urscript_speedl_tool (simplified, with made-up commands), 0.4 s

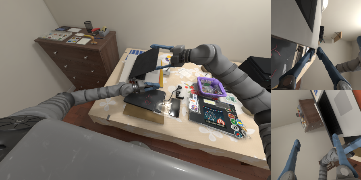R 122 325 492, -72 42 55, 29 90 -31, 124. L 162 513 421, 95 17 25, 19 -98 -6, 6. Camera 658, 0 80 60, 100 0 0

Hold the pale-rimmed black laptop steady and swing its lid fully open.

right: speedl(in_tool([-0.076, -0.180, 0.086, 0.04, 0.18, 0.15]), a=5)
right: rq_move(0)
left: speedl(in_tool([-0.001, 0.000, 0.002, 0.00, 0.00, 0.00]), a=5)
left: rq_move(255)
